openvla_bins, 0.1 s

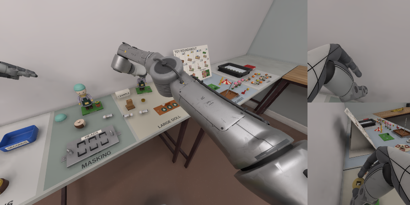R -94 -204 776, -10 13 99, 99 -11 12, 15, tips 16 28 122, 18 71 124, 7 48 73, -11 45 65. L -539 -127 467, 50 4 86, 79 38 -48, 12, tips 15 -31 134, 17 -71 136, 7 -47 80, -10 -44 71. Base. Camera 464, 0 -78 -63

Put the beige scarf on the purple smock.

128 129 129 128 128 128 1 128 128 128 128 128 128 128 128 128 128 128 128 128 128 128 128 128 128 31 128 128 128 128 128 128 128 128 128 128 128 128 128 128 128
